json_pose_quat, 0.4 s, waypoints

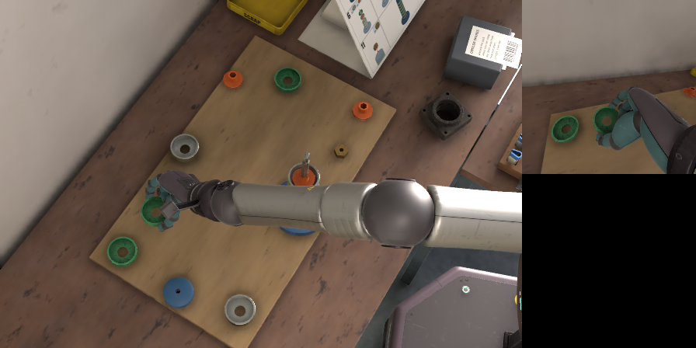R 814 -14 71, 41 29 -87, 59 -81 0, 34, tips 15 14 125, 15 82 125, 7 44 64, -10 41 57, -22 41 53. Camera 515 514 1500, 7 -41 -91, -98 -20 1
{"arm": {"position": [0.814, -0.014, 0.071], "rotation": [0.079, -0.918, -0.300, -0.247], "gripper": 0.034, "thumb": [0.015, 0.014, 0.125], "index": [0.015, 0.082, 0.125], "middle": [0.007, 0.044, 0.064], "ring": [-0.010, 0.041, 0.057], "little": [-0.022, 0.041, 0.053]}}

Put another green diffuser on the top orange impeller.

{"arm": {"position": [0.747, -0.032, 0.161], "rotation": [0.079, -0.918, -0.300, -0.246], "gripper": 0.020, "thumb": [0.016, 0.025, 0.123], "index": [0.016, 0.071, 0.125], "middle": [0.007, 0.045, 0.063], "ring": [-0.010, 0.043, 0.056], "little": [-0.022, 0.042, 0.051]}}
